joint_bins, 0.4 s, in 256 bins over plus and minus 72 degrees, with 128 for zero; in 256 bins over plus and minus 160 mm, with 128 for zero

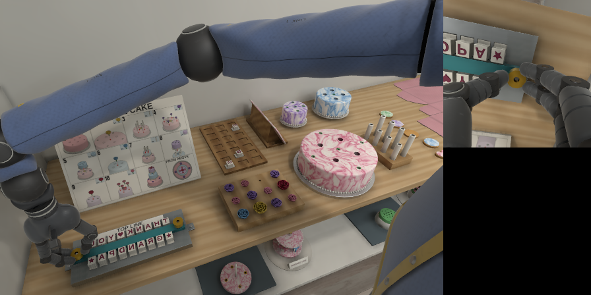R joints 79 -1 -96 68 -80 -8 96, 795 190 909, 0 0 -100, 47 88 0, 17, tips 0 -23 176, 15 13 177, -15 19 178. Torso joints 850. Camera 244 271 1563, 46 -62 -64, -82 -57 -3

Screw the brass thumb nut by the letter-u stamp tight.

127 128 130 128 127 126 143 0 128 129 129 128 130 128 128 128 128 128
